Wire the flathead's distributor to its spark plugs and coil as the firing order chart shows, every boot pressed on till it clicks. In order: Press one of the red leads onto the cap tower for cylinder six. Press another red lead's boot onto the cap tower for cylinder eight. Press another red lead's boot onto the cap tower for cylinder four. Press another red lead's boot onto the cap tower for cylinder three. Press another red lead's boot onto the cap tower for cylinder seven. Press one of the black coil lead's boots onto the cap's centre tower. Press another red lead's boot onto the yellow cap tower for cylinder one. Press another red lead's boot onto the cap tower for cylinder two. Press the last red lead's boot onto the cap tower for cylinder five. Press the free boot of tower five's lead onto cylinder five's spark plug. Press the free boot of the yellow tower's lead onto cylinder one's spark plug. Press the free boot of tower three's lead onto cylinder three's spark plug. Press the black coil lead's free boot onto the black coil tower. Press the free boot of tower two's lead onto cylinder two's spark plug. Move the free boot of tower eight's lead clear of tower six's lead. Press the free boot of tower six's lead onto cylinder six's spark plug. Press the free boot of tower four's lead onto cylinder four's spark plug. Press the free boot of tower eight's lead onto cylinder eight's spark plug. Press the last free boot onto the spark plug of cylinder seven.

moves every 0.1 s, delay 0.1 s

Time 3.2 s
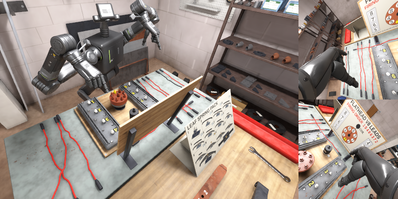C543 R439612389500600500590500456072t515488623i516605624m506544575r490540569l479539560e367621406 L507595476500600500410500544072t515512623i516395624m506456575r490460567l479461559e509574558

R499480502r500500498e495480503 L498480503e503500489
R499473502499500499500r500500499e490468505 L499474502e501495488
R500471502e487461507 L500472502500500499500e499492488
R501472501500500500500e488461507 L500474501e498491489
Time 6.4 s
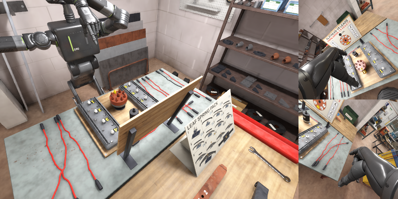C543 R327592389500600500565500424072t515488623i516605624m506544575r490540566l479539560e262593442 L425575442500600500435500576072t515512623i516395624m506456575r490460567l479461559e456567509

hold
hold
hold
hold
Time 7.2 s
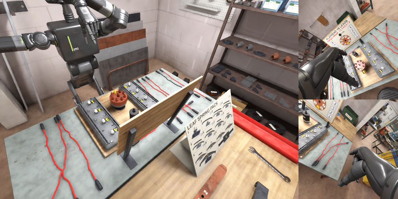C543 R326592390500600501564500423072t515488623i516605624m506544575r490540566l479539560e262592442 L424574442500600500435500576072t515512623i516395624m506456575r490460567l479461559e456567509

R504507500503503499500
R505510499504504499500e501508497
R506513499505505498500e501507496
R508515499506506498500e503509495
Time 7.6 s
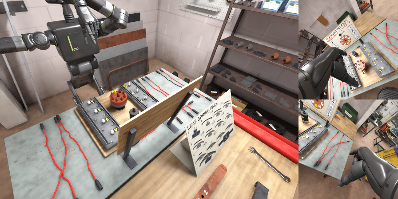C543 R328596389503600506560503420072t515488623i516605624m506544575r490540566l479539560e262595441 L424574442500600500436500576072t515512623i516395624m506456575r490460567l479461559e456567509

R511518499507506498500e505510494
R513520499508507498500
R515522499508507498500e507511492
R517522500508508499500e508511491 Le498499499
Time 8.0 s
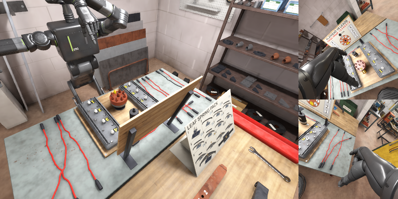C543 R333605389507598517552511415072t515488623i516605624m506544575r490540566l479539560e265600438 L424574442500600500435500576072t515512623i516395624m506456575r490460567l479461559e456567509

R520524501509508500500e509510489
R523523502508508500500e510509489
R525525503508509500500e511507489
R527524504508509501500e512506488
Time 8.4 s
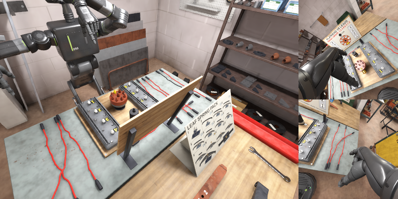C543 R342616390509596528541522412072t515488623i516605624m506544575r490540566l479539560e269604433 L424575442500600500435500576072t515512623i516395624m506456575r490460567l479461559e457567509

R528523505507509502500e515504487
R529522507506509503500e516502487
R529522508505509504500e515500488
R529520509504509504500e516498488
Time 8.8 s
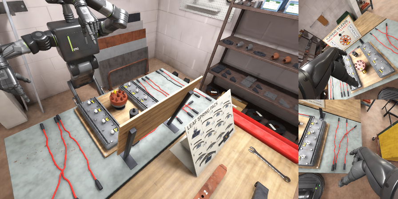C543 R354626392510593536529532410072t515488623i516605624m506544575r490540566l479539560e277605428 L424574442500600500436500576072t515512623i516395624m506456575r490460567l479461559e456567509

R527518509503509505500e519496487
R526517510502509506500e518493488
R523516509500509506500e518490489
R520514508498509506500e518488490
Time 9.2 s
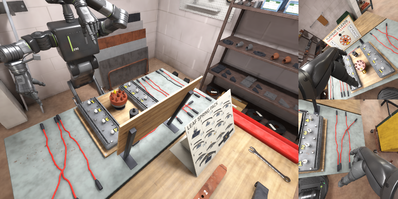C543 R364633396507593537514536408072t515488623i516605624m506544575r490540566l479539560e285602422 L424575442500600500435500576072t515512623i516395624m506456575r490460567l479461559e456567509

R517512507496509507500e517487491
R514510506495509507500e517485492
R511509504494510507500e516482494 Le499498499
R507508502494510507500e515481495 Le499500500
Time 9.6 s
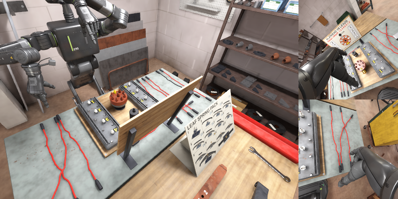C543 R370639397503595531498531405072t515488623i516605624m506544575r490540566l479539560e292596419 L424574442500600500435500576072t515512623i516395624m506456575r490460567l479461559e456567509

R504506501493509506500e513481497
R501503499492509506500e511482498
R499501498491508505500e510483499
R497501497492508505500e509482500
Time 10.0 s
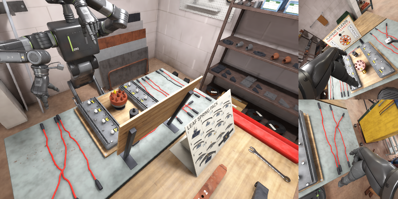C543 R371641396498598520483519403072t515488623i516605624m506544575r490540566l479539560e297588418 L424574442500600500435500576072t515512623i516395624m506456575r490460567l479461559e456567509

R496500496492508504500e508482501
R495498495492507504500e508485501
R494497496493506503500e505486502
R494497496494505503500e504488502
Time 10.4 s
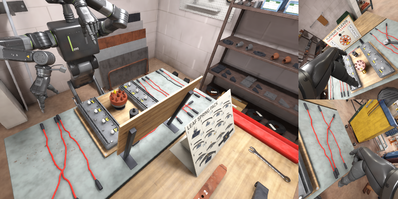C543 R369641393494599510472508404072t515488623i516605624m506544575r490540566l479539560e300581419 L424575442500600500435500576072t515512623i516395624m506456575r490460567l479461559e456567509

R495497497494505502500e504490502
R496498498495504502500e503493501
R497497499e503495501
R499498500499501501500e500496501
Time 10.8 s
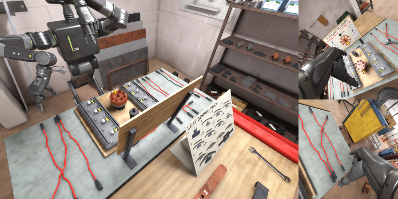C543 R367640391492600504467501406072t515488623i516605624m506544575r490540566l479539560e301578419 L424574442500600500436500576072t515512623i516395624m506456575r490460567l479461559e456567509

hold
R500498501
hold
hold
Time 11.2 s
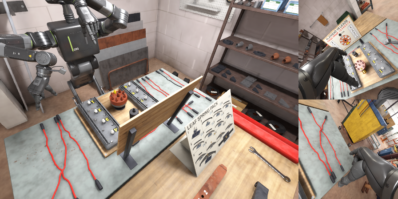C543 R366640391492600503467500406072t515488623i516605624m506544575r490540566l479539560e301577419 L424575442500600500435500576072t515512623i516395624m506456575r490460567l479461559e456567509

R500499502
hold
R500499503
R500498503
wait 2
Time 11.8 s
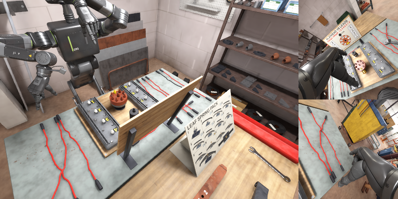C543 R366640391492600503467500406072t515488623i516605624m506544575r490540566l479539560e301577419 L424575442500600500436500576072t515512623i516395624m506456575r490460567l479461559e456567509

hold
R502507502501503503500t500505501i500495501 L502503504500499500500t500495501i500505501
R503515502504506506500t500511501i500489501 L506508508501497500500t500489501i500511501e506499505
R505524502506509509500t500512501i500489501 L513517515503493499500t500488501i500511501e512497512
R506528502507511511500t500513500i500488500 L519525521505489499500t500487500i500512500e516496517
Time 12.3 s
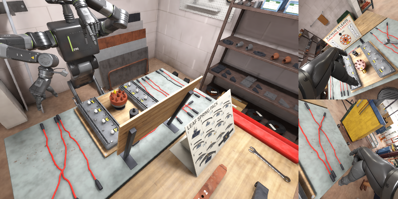C543 R367645392487599508461502408060t515496624i516597625m506544575r490540566l479539560e309578417 L425577444500600501433499574060t515504624i516403625m506456575r490460567l479461559e459567512

R506531502508511512500t500512500i500487500 L523533526506486499500t500488500i500513500e518498519
R506530502508511512500t500513500i500487500 L525536529507485499500t500487500i500513500e518496522
R505531502508511512500t500513500i500487500 L525538530507484499500t500486500i500513500e516492525
R504532502508512512500t500512500i500488500 L525538530507484499500t500488500i500512500e513487527
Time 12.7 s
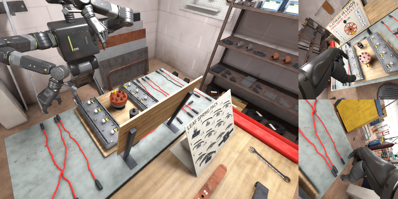C543 R369658393472593522446504416037t515511624i516581625m506544575r490540566l479539560e325583415 L435591455501599510420495559037t515489624i516419625m506456575r490460567l479461559e467565521

R504531501508512512500t500510500i500490500 L525538530508484499500t500490500i500510500e510486526
R504531501507511512500t500508500i500496500 L526538530508484499500t500493500i500504500e506486524
R503532500507511512500t500502500i499497500 L526539530507484499500t500498500i500503500e504486523
R502531500507511511500t500503500 L527539530507484499500t500498500i499502500e501485520
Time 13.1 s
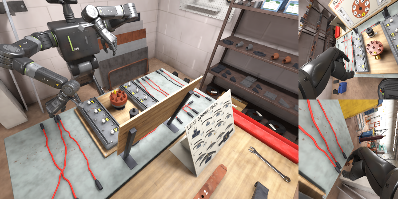C543 R370671393461584538432502426020t515523624i516571625m506544574r490540566l479539560e341595414 L446608467499598520408491538020t515477624i516429625m506456574r490460567l479461559e470559532

R501525500505508508500t500506499i500492499m500500499r500500499l500500499 L526538530507484499500t500493499i500509499m500500499r500499499e498485516
R500520501503504504500t500501500i500499500m501500500 L526537530507484499500t500499500i500501500m501500500e500493511
R499512501t500507499i501493499m500500499 L526538530507484499500t501492498i501507498m500500499e507505507
R500504501500500500500t500498500i500503500m500500501 L526538529507484499500t500502500i500497500m500500501
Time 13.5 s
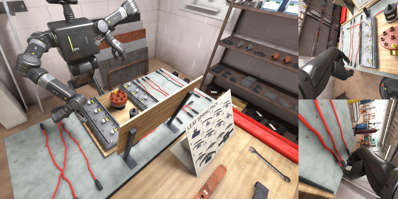C543 R370681393457577548425500434015t515526624i515567625m507544574r490540566l479539559e348603416 L456625479494595529402489515014t515474624i516433625m507456574r490459566l479461559e471557538

R500500501 L526539530508484499500i499497501
Ri499504501r500500501l500500501 L527539530508484499500
L527540530507485498500
L526539530507485498500
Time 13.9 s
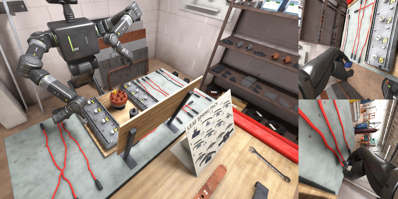C543 R370682393457577548425500433017t515525624i515570625m506544575r490540566l479539559e349604416 L467641492487592537401490491016t515475624i515431626m506456575r490459566l479461559e478566540

L525539530507484499500
L526539529507484499500
L526540529507484498500
L524540526507485498500
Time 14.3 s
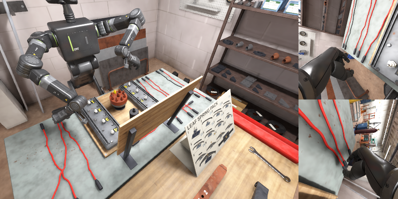C543 R370682393457577548425500433017t515525624i515570626m506544575r490540567l479539560e348604416 L478658504479588543406494467016t515475624i515431626m506456575r490459566l479461559e483576542

L518540518506486499500
L512540510506487499500
L506533503504491499500
L502523499502495499500
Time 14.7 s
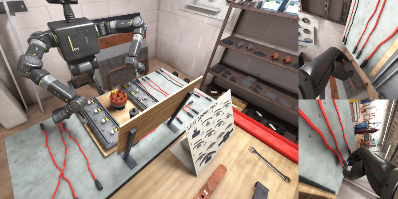C543 R370682393457577548425500433017t515525624i515570626m506544575r490540567l479539560e348604416 L485675511471584546414499449016t515475624i515431626m506456575r490459566l479461559e485588538

L500512499
L499505500
hold
hold
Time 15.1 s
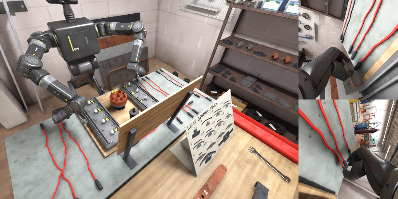C543 R370682393457577548425500433017t515525624i515570626m506544575r490540567l479539560e348604416 L485680510471584546416500446016t515475624i515431626m506456575r490459566l479461559e485591537

hold
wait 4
R499499500 L499498501
hold
R499499500
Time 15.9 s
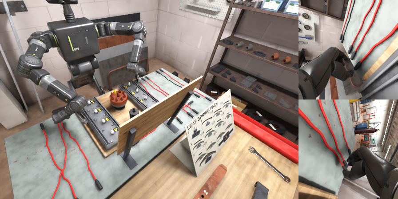C543 R370682393457577548425500433017t515525624i515570626m506544575r490540567l479539560e348604416 L485680510471584546415500447016t515475624i515431626m506456575r490459566l479461559e485591537

L499499501
hold
R499500501 L499500501501500500500
R499506501 L500506500503499502500
R499513501 L501513498506499503500
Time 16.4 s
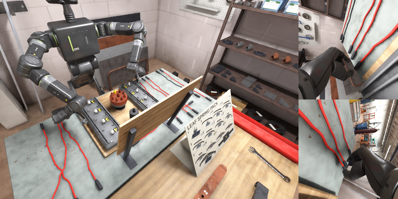C543 R370683393457577548425500433017t515525624i515570626m506544575r490540567l479539560e349604416 L485681510470583547416500446016t515475624i515431626m506456575r490459566l479461559e485592536

R501516501 L501517497506499503500
R502514502 L500516498504499502500
R505508506 L500515500
R508502509 L499512501t500498501i500504500e497507493
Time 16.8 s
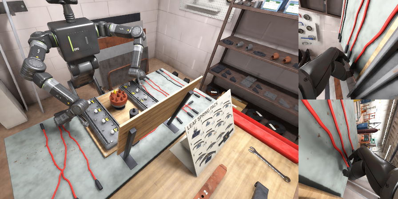C543 R371689394457577548425500433017t515525624i515570626m506544575r490540567l479539560e351609417 L485688509466578552416500445016t515475624i515431626m506456575r490459566l479461559e483599531

R510499511 L499507501t500496501i500505500
R509497510 Lt500495500i500507499
R503489508 Lt500494500i501506500
R496481507 Lt500495500i501506500
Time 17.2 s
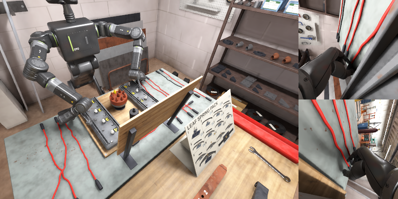C543 R375688398457577548426500433017t515525624i515570626m506544575r490540567l479539560e352608418 L485690509466579552416500445008t515470625i515437625m506456575r490459566l479461559e482599530

R486481512 Lt500496500i501505500
R479486518e477484492 Lt500495500i500502500
R477491519e478485494 Lt501486495i502514495m500500498r500500499l500499499
R481494515 L499498501t503473489i505527488m500500497r500500497l500500498
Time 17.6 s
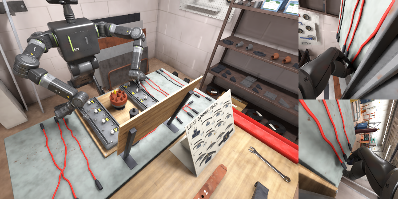C543 R367682403457577547426500433017t515525624i515570626m506544575r490540567l479539560e343601415 L485690509466579552416500445004t515467625i516439626m506456574r490459566l479461559e483599530

R488496509 L500492501t504465481i507537479m500500497l500500497
R494498505 L500486501t505466483m500500497r500500497l501500497
R498498502 L500482501t505466483m500500497r500500497
L500483501m500500497r500500497l501499498
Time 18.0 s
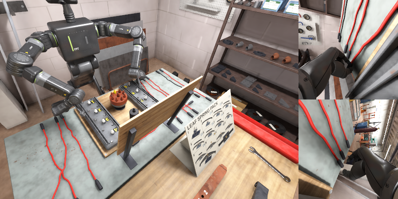C543 R364681406457577548425500433017t515525624i515570626m506544575r490540567l479539560e340600414 L485685509467579552416500445001t515465624i516440626m506456570r490460562l479461556e483596531

L499488501i507537479m500500497r500500497l500500498
hold
L499498501m500500497r500499497l500500498
hold
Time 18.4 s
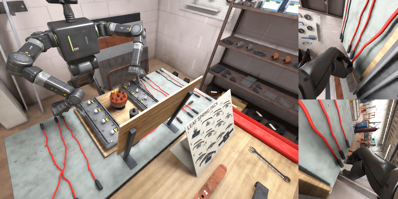C543 R364681406457577548425500433017t515525624i515570626m506544575r490540567l479539560e340600414 L485682510466579552416500445001t515465624i516440626m507456566r491459558l479460552e483594532

Lm500500497l500499498
Lm500500497r499499498
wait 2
L499491502498500503500m500499499r500499499l500499499
L499481503495501507500
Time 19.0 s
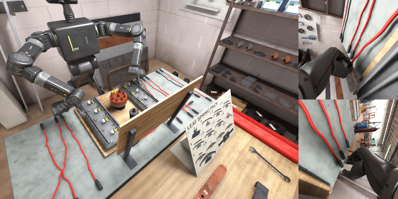C543 R364681406457577548425500433017t515525624i515570626m506544575r490540567l479539560e340600414 L485682510466579552416500445001t515465624i516440626m507456563r490458556l479460551e484594533

L499470504491501511500
L498464506488501514500
L498460506487501516500e508478542
L498459506488501516500e505481540
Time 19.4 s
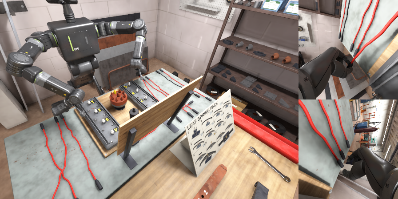C543 R364681406457577548425500433017t515525624i515570626m506544575r490540567l479539560e340600414 L484669511454578541417478448002t515465624i516440626m507455563r490457556l478459551e487585549

L498459505488500516500e503485539
L498460505487500516500
L498459505487501516500
L497460506488501516500
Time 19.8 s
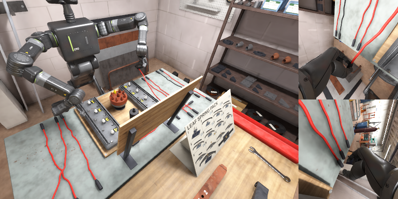C543 R364681406457577548425500433017t515525624i515570626m506544575r490540567l479539560e340600414 L483653512437572527425451455002t515465624i516440626m507455563r490457556l478459551e488580565

L497460506488501516500
L497460505487501516500
L497460504487501515500
L497460505488501516500e497498519
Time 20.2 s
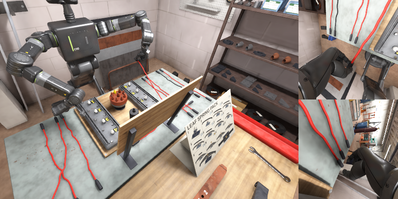C543 R364681406457577548425500433017t515525624i515570626m506544575r490540567l479539560e340600414 L481636514422560516438429467002t515465624i516440626m507455563r490457556l478459551e488581576

L497460505488501516500
L497462504487501516500
L496461501486501515500
L494464498485501513500
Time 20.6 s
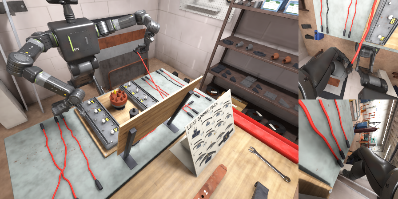C543 R364681406457577548425500433017t515525624i515570626m506544575r490540567l479539560e340600414 L480619515410544508456412483002t515465624i516440626m507455563r490457556l478459551e487581583

L492469490483501509500
L490477481482500504500
L488489472482499497500
L487499466483498492500e499497501
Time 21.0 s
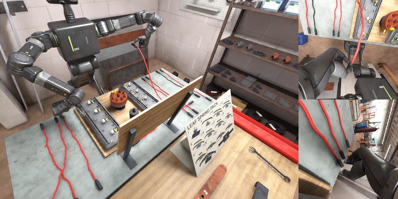C543 R364681406457577548425500433017t515525624i515570626m506544575r490540567l479539560e340600414 L477608509406535499465407506002t515465624i516440626m507455563r490457556l478459551e486581584

L486507463484497489500e499496500
L487511462485496487500
L487514463485495485500
L487514463486495485500
